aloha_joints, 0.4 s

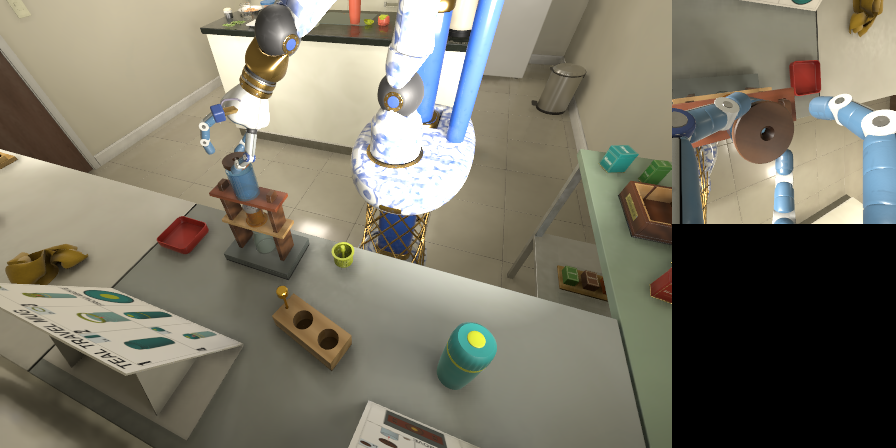R joints -85 9 -120 127 -14 25 98, 399 -276 332, 32 -48 -82, -55 -80 25, 59, tips 0 -40 146, 28 16 146, -35 20 147. Torso joints 587. Base. Camera 799 148 679, -62 -29 -73, -37 93 -5
[-1.483, 0.150, -2.098, 2.223, -0.239, 0.437, 1.707, 0.42, 0.000, -0.040, 0.146, 0.028, 0.016, 0.146, -0.035, 0.020, 0.147, 0.587, 0.000, 0.000, 0.000]

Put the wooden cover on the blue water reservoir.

[-1.405, 0.139, -2.004, 2.243, -0.328, 0.409, 1.795, 0.31, 0.000, -0.034, 0.145, 0.028, 0.017, 0.146, -0.030, 0.014, 0.145, 0.587, 0.000, 0.000, 0.000]
